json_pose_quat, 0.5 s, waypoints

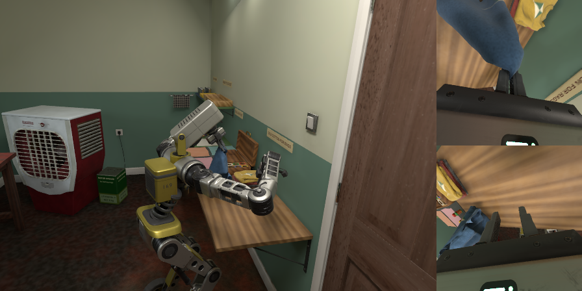R 370 -240 964, 11 45 -88, -45 -77 -45, 36. L 367 92 1064, 48 -24 -85, 86 -6 50, 4. Base. Camera -486 -1148 1570, 52 80 -31, 84 -54 3
{"right": {"position": [0.370, -0.240, 0.964], "rotation": [0.241, -0.941, 0.238, 0.000], "gripper": 0.036}, "left": {"position": [0.367, 0.092, 1.064], "rotation": [0.257, 0.720, 0.637, 0.104], "gripper": 0.004}, "base": [0.000, 0.000, 0.000]}

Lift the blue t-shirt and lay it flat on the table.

{"right": {"position": [0.378, -0.250, 0.973], "rotation": [0.329, -0.808, 0.484, 0.072]}, "left": {"position": [0.373, 0.060, 1.141], "rotation": [0.338, 0.681, 0.636, 0.134], "gripper": 0.000}}
